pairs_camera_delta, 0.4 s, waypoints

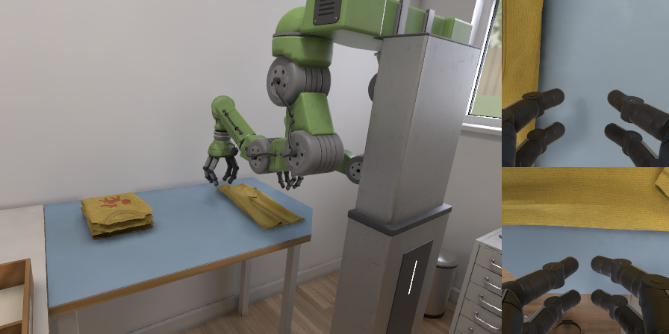R 154 73 1270, -7 96 27, -58 -26 77, 11, tips 18 -14 146, 18 13 147, -18 13 147, -18 -13 147. L -109 46 1138, -6 96 27, -81 11 -58, 40, tips 18 28 147, 18 -28 147, -18 -28 147, -18 28 147. Base. Camera 1282, 7 -96 -27

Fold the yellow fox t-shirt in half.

R: position x=+1 y=+0 z=+0 rotation rx=+0.0 ry=+0.0 rz=+0.1 grip=+1 thumb thumb_x=+0 thumb_y=+0 thumb_z=+0 index index_x=+0 index_y=+0 index_z=+0 middle middle_x=+0 middle_y=+0 middle_z=+0 | L: position x=+1 y=+0 z=+0 rotation rx=+0.0 ry=+0.0 rz=+0.1 grip=-1 thumb thumb_x=+0 thumb_y=+0 thumb_z=+0 index index_x=+0 index_y=+0 index_z=+0 middle middle_x=+0 middle_y=+0 middle_z=+0 ring ring_x=+0 ring_y=+1 ring_z=+0 | base forward=+8 left=+30 turn_left=-3.0
